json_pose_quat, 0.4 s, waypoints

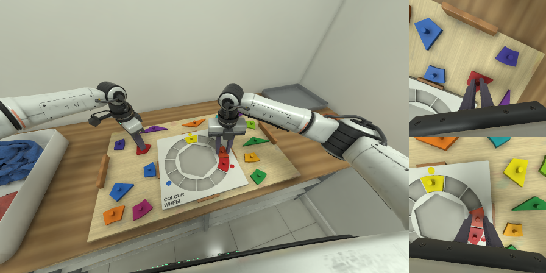R 481 -136 45, 0 0 -100, -10 -100 0, 32. L 562 217 39, 0 0 -100, 77 64 0, 12. Base. Camera 148 -11 520, 66 -9 -74, -14 -99 0
{"right": {"position": [0.481, -0.136, 0.045], "rotation": [0.002, 0.999, -0.048, 0.001], "gripper": 0.032}, "left": {"position": [0.562, 0.217, 0.039], "rotation": [0.001, 0.423, 0.906, -0.001], "gripper": 0.012}, "base": [0.000, 0.000, 0.000]}

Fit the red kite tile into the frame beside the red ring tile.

{"right": {"position": [0.482, -0.142, 0.070], "rotation": [0.002, 0.998, -0.061, 0.000]}, "left": {"position": [0.557, 0.206, 0.073], "rotation": [0.001, 0.470, 0.882, -0.001], "gripper": 0.000}}
